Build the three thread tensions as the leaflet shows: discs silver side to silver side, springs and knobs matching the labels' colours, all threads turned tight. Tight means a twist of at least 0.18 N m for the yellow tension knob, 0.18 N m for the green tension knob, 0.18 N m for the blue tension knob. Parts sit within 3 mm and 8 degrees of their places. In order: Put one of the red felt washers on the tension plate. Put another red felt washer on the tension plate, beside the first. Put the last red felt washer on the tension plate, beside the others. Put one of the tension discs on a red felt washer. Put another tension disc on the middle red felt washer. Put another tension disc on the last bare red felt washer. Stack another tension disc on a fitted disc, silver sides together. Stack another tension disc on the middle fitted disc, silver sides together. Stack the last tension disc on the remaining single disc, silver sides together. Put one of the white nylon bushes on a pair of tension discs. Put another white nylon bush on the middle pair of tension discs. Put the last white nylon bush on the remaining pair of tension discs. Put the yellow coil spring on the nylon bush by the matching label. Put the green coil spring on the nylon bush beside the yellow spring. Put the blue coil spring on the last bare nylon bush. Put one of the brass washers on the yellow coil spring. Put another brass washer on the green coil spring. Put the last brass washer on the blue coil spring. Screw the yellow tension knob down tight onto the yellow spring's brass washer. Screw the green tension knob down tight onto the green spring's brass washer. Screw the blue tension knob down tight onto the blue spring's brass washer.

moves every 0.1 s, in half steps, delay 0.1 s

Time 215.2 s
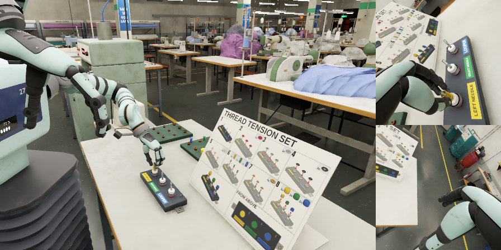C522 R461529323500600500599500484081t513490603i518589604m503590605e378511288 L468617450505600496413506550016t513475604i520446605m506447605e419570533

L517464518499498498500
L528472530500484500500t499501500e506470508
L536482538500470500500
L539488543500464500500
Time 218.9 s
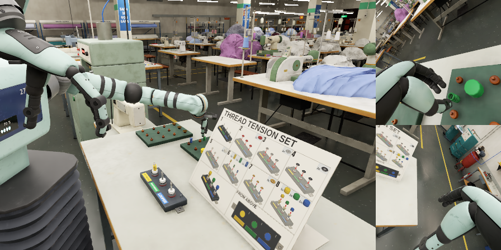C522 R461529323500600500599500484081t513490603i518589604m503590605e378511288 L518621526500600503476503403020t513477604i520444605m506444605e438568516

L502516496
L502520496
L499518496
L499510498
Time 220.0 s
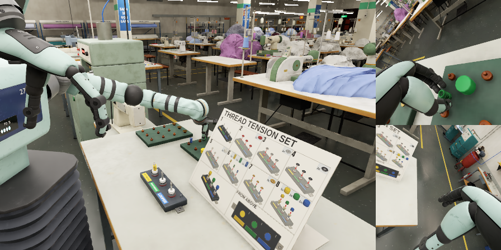C522 R461529323500600500599500484081t513490603i518589604m503590605e378511288 L519626526500600503476503403017t513476604i520446605m506446605e439570514

Lt500496500i500506500m500505500
Lt500496500i500506500m500505500
Lt500496500i500506500m500505500
Lt500499499i499502499m500501499
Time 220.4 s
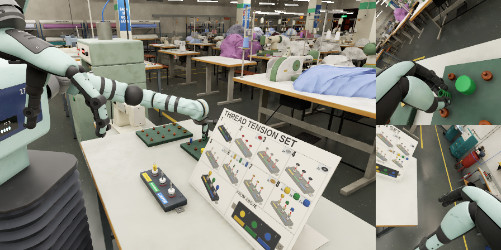C522 R461529323500600500599500484081t513490603i518589604m503590605e378511288 L519626526500600503476503403007t513472605i521452606m506452606e439570514

Lt501495498i499502498m500502498
L497496499t501492497i499502498
L497488499i499503499
L496478501t500494498
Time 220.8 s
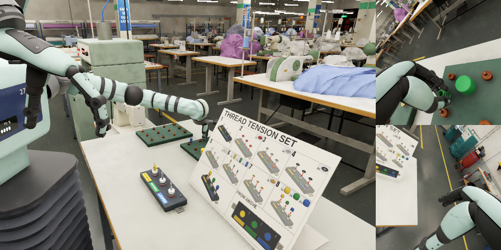C522 R461529323500600500599500484081t513490603i518589604m503590605e378511288 L519626526500600503476503403006t513471604i520452605m506452605e439570514

L497464499m499503499e501482509
L495452496500502500500i499504499
L485438474500510500500
L472430449500518500500
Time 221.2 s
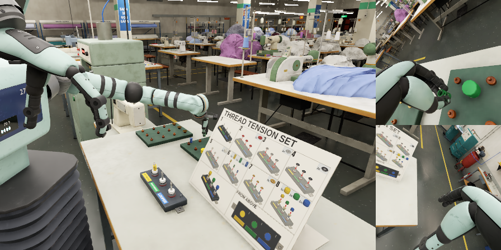C522 R461529323500600500599500484081t513490603i518589604m503590605e378511288 L518617524501600503474503403006t513471604i520452605m505452605e438566518

L461444425500526500500
L455468410498532501500
L453486403498534501500
L452494402499534503500e493504505
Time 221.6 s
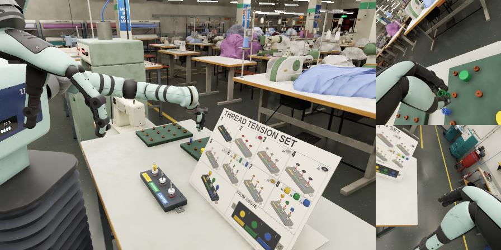C522 R460529323500600500599500484081t513490603i518589604m503590605e378511288 L510608507502600503455503411006t513471604i520452606m505452605e433566524

L451498400499534503500
L451500400498536501500
L451500400498536501500
L451498400498534501500
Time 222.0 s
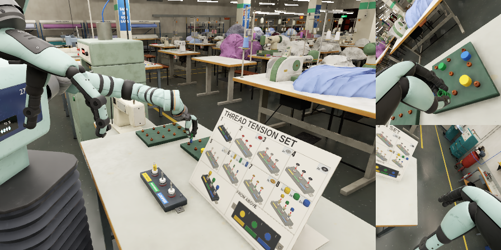C522 R461529323500600500599500484081t513490603i518589604m503590605e378511288 L500608486503600503433504426006t513471604i520452606m505452605e433568523

L451498400498534501500
L453498399499534503500
L454498401499534503500
L452498402498534501500
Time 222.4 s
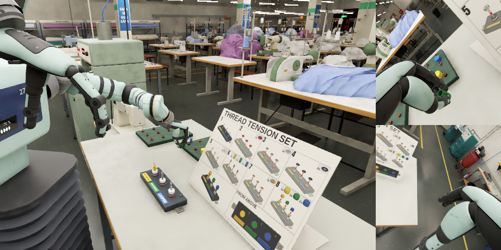C522 R460529323500600500599500484081t513490603i518589604m503590605e378511288 L490608464503600502416503446006t513471604i520452606m505452605e437572516

L451500403498534501500
L452500405498530501500
L460500421500518500500
L470502438t499495499
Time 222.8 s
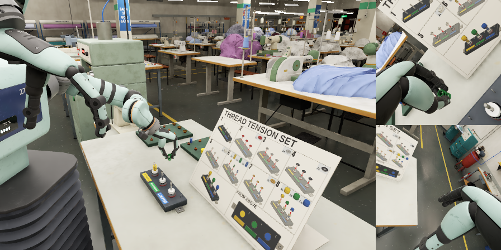C522 R460529323500600500599500484081t513490603i518589604m503590605e378511288 L480608442503600501406503466006t513471604i520452606m505452605e441576505

L480506460
L488508479498500501500
L493506493
L496500501
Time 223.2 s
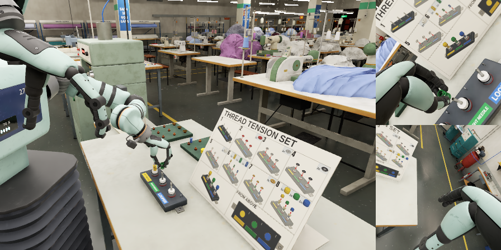C522 R461529323500600500599500484081t513490603i518589604m503590605e378511288 L477610434502600501405503468006t512471604i520453605m505452605e443578500

hold
hold
L498502501499500498500
L498506501
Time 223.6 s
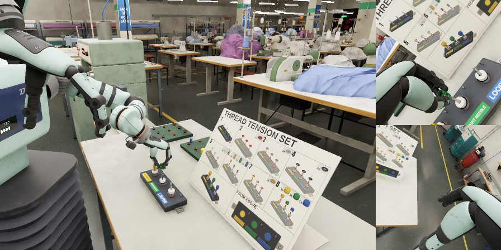C522 R460529323500600500599500484081t513490603i518589604m503590605e378511288 L476610434503600501405503468006t512471604i520453605m505452605e443578500

L499508503
L499508503
hold
hold
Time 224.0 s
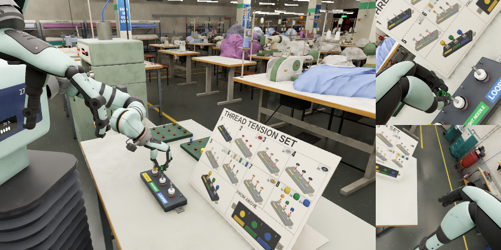C522 R460529323500600500599500484081t513490603i518589604m503590605e378511288 L477613435503600501405503467006t512471604i520453605m505452605e442579500

hold
L498506501
L498518501
L496524501
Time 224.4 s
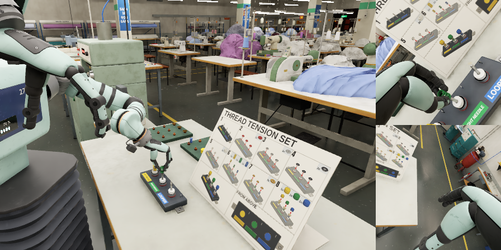C522 R460529323500600500599500484081t513490603i518589604m503590605e378511288 L477614434503600501405503468006t512471604i520453605m505452605e441580500

L497524502501500497500
L498518501
L498512501
hold
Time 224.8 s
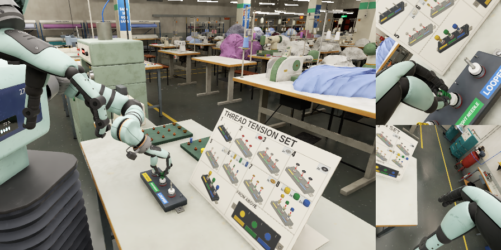C522 R460529323500600500599500484081t513490603i518589604m503590605e378511288 L477619434504600501405504468006t512471604i520453605m505452605e440582500

hold
L498498501
Lm500502500
Lt500495499i500502499m500501500
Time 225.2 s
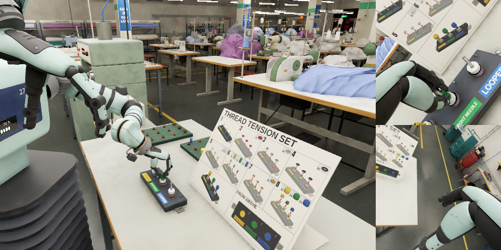C522 R460529323500600500599500484081t513490603i518589604m503590605e378511288 L477620434504600501405504468006t512471604i520453605m505452605e440582500

Lt500498500i500501500m500501500
L498496501500502500500t500501500i500499500m500500499
Lt500502500i500499500m500499499
L497496502500502500500t500502500i500498500m500498500
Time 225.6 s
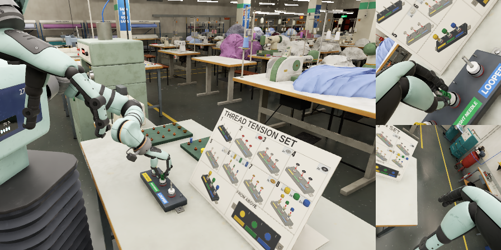C522 R460529323500600500599500484081t513490603i518589604m503590605e378511288 L477620434504600501405504468008t512473604i520452606m505451605e440582500

L497492502t500502500i500497500m500497500
L498488501t500505500i500493500m500494500
L499476503t501503500
L501464509
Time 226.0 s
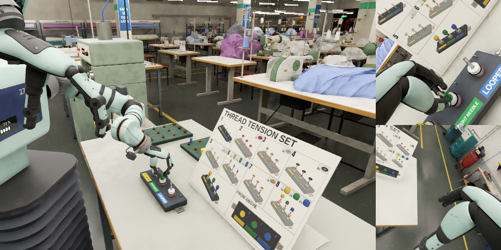C522 R460529323500600500599500484081t513490603i518589604m503590605e378511288 L477617435504600501405504469018t512476605i520446605m505446605e440581501

L509462538500502500500
L520468571
L526480594498502501500
L528488604500504500500
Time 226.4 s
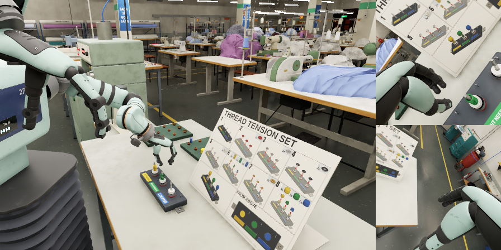C522 R461529323500600500599500484081t513490603i518589604m503590605e378511288 L481611448504600501405504470019t512477604i520444606m505445605e437575513

L530494608500504500500
L530496608500504500500
L531498605500504500500
L531498605500504500500
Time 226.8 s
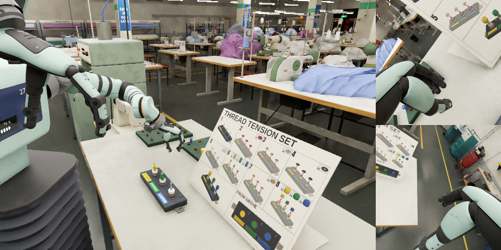C522 R460529323500600500599500484081t513490603i518589604m503590605e378511288 L488611471503600500404503474019t512477604i520444606m505445605e426566530

L531496605500504500500
L531496605500504500500
L531498605500504500500e464454532
L531500605500504500500e471458525
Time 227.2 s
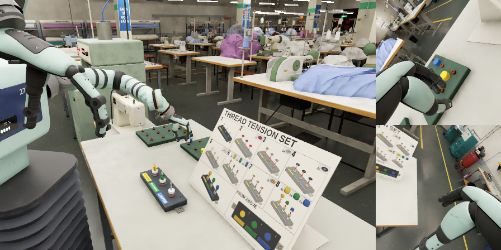C522 R460529323500600500599500484081t513490603i518589604m503590605e378511288 L495611495502600500403502477019t512477604i520444606m505445605e416555540

L531504605500504500500
L527510600
L524520585502502499500
L516532566502502499500
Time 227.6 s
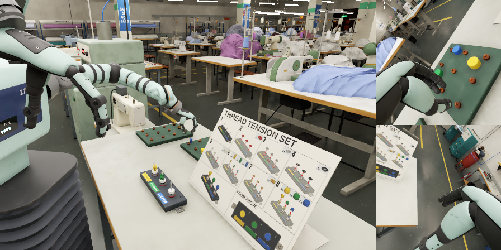C522 R461529323500600500599500484081t513490603i518589604m503590605e378511288 L501614516502600500402502479019t512477604i520444606m505445605e412551543

L509534538
L502530513
L498518501
hold
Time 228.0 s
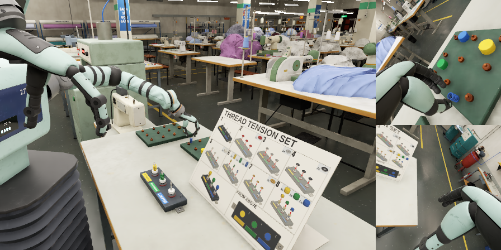C522 R461529323500600500599500484081t513490603i518589604m503590605e378511288 L503621522502600501402502480019t512477604i520444606m505445605e412554542

L498496497
hold
hold
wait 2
L498496497
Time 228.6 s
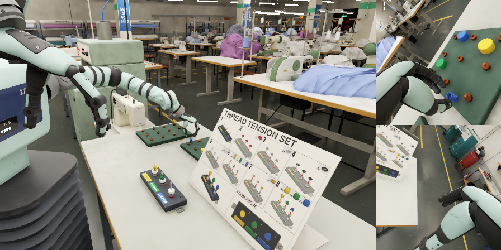C522 R461529323500600500599500484081t513490603i518589604m503590605e378511288 L503621521502600501402503480019t512477604i520444606m505445605e412555542

hold
hold
hold
L498508501
L500520500
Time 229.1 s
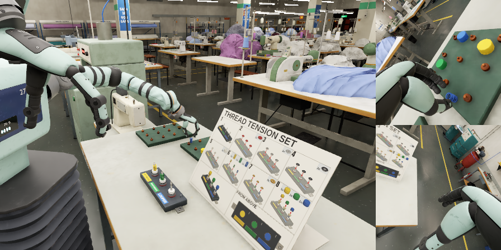C522 R461529323500600500599500484081t513490603i518589604m503590605e378511288 L503621521502600501402503480019t512477604i520444606m505445605e412555542

L499520498
L497514499
L497506499
L497500499
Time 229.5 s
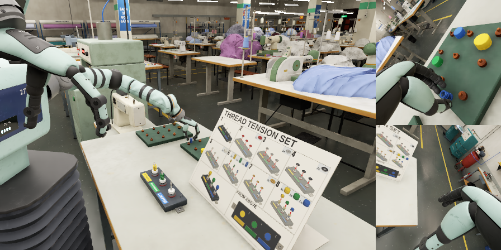C522 R461529323500600500599500484081t513490603i518589604m503590605e378511288 L503626521502600501402502480019t512477604i520444606m505445605e413558541

hold
hold
Lt500497500i500504500m500502500
Lt500495500i500506500m500504500
Lt500495500i500506500
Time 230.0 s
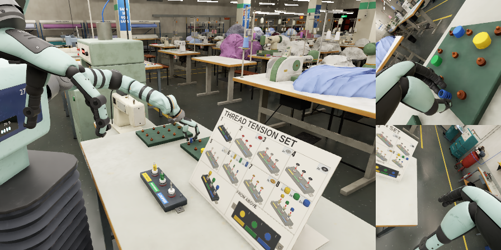C522 R461529323500600500599500484081t513490603i518589604m503590605e378511288 L503626521502600501402502480015t513474605i520447606m505447605e413558541

Lt500495500i500506500m500504500
Lt500495500i500506500m500504500
Lt500495500i500507500m500504501
Lt500498499i499503499m501500500
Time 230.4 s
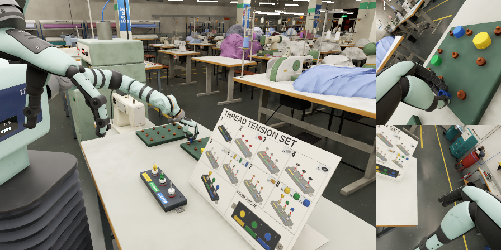C522 R461529323500600500599500484081t513490603i518589604m503590605e378511288 L503626521502600501402503480006t512471605i521453607m505451606e413558541

Lt501494498i498504498m500501499
Lt501492497i498504497m500502498
L498488501i499501498
L497478499t502492498i499502498
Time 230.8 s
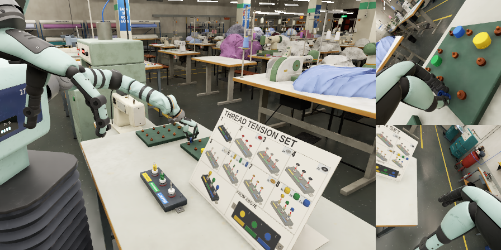C522 R461529323500600500599500484081t513490603i518589604m503590605e378511288 L503625521502600501402503480005t512470604i520454606m505450605e413557541

L498464497t502493498
L497450492500502500500t502494498
L492436467500510500500
L484430438500518500500
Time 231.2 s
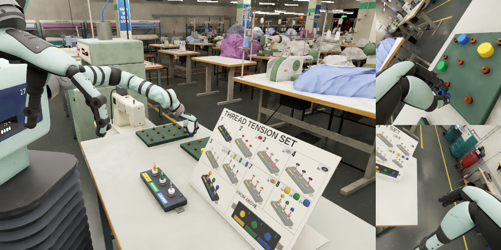C522 R461529323500600500599500484081t513490603i518589604m503590605e378511288 L502615518503600501402503483005t512469604i520453606m505450605e412551543

L480446414500524500500
L476468398500530500500
L473486393498532501500
L471494391498532501500
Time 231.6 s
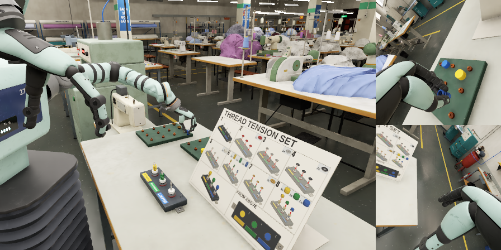C522 R460529323500600500599500484081t513490603i518589604m503590605e378511288 L498608497503600501400503504005t512469604i520453606m505450605e414550542

L470496392498534501500
L470496392498534501500
L470498392500532500500
L473498393499532498500
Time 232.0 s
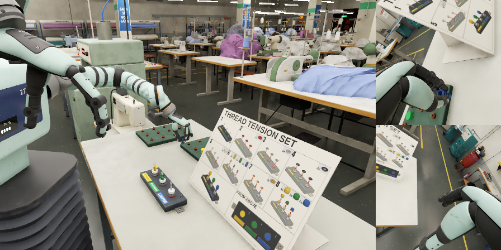C522 R461529323500600500599500484081t513490603i518589604m503590605e378511288 L491608473503600500404503528005t512469604i520453606m505450605e421557537

L474496392497532499500
L476496390498532501500
L479498391498532501500
L483498393500532500500
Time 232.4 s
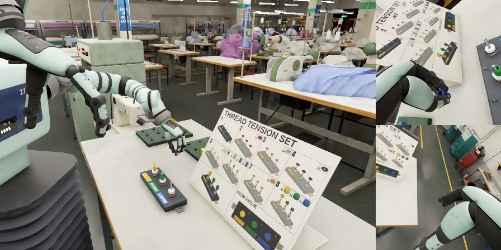C522 R461529323500600500599500484081t513490603i518589604m503590605e378511288 L487608449502600499414503551005t512469604i520453606m505450605e431564527

L487498393500530500500
L490498393498526501500
L494500410497516499500
L499502431499506498500
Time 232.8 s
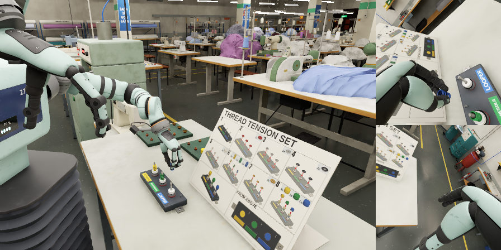C522 R461529323500600500599500484081t513490603i518589604m503590605e378511288 L485608426502600499425502566005t512469604i520453606m505450605e441570512

L498506455
L499508477
L499504491
Lm500504498
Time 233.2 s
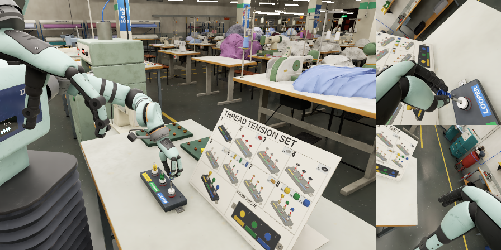C522 R460529323500600500599500484081t513490603i518589604m503590605e378511288 L485610419502600499425503566005t512469604i520453606m505450605e443572506

hold
hold
hold
Lt501497499i500503499m500502499
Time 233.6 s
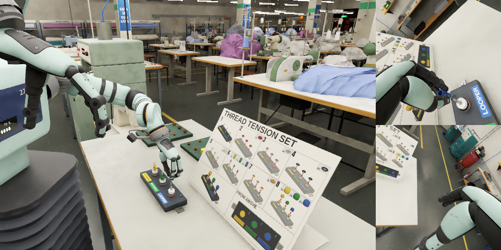C522 R460529323500600500599500484081t513490603i518589604m503590605e378511288 L485610419502600498425503566005t512470604i520453606m505450605e443572506

L498498504
hold
L498498504t501496499
hold
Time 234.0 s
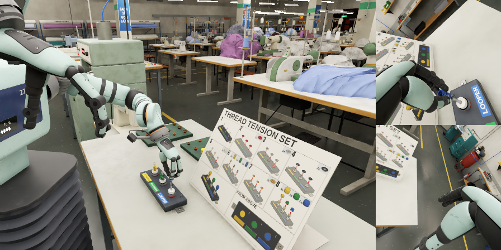C522 R460529323500600500599500484081t513490603i518589604m503590605e378511288 L485610420502600498425503566006t513470604i521453606m505451604e443572506

hold
L496500501
L496506501
L496508501
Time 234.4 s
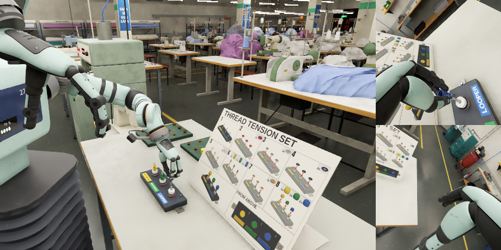C522 R460529323500600500599500484081t513490603i518589604m503590605e378511288 L485611420502600498425503566006t513470604i521453606m505451604e443573506

L497508502
hold
hold
hold
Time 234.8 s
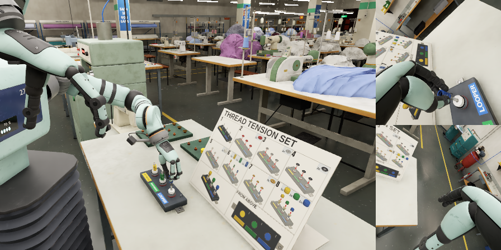C522 R460529323500600500599500484081t513490603i518589604m503590605e378511288 L485613420502600498425503566006t513470604i521453606m505451604e442574506

L497506499
L497516499
L498524501
L498524501
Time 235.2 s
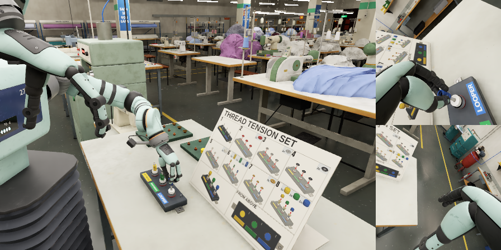C522 R460529323500600500599500484081t513490603i518589604m503590605e378511288 L485616419502600498425503566006t513470604i521453606m505451604e441576506

L498520501
L498512501
L498504501
hold
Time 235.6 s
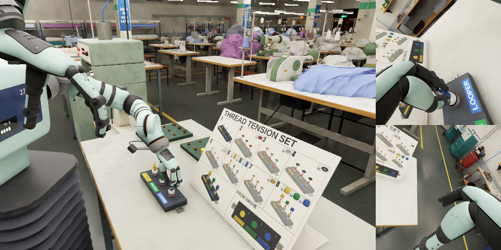C522 R460529323500600500599500484081t513490603i518589604m503590605e378511288 L485620419502600498425503566006t513470604i521453606m505451604e440578505

hold
Lt501497499i499502499m500501500
L498496501499502498500t500499500i500501500
L498496501499504498500t500501500i500499500m500499500
Lt500501500i500499500m500499500
